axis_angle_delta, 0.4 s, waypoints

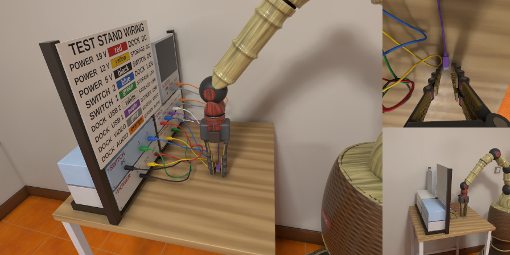R 545 -76 25, 1 5 -100, -100 6 0, 25. Base. Camera 515 573 549, 14 -87 -48, -99 -10 -10

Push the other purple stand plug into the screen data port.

position: 0.0 0.0 -0.6; rotation: 0.43 0.23 -0.87 0.6
base: 0.1 0.0 0.0
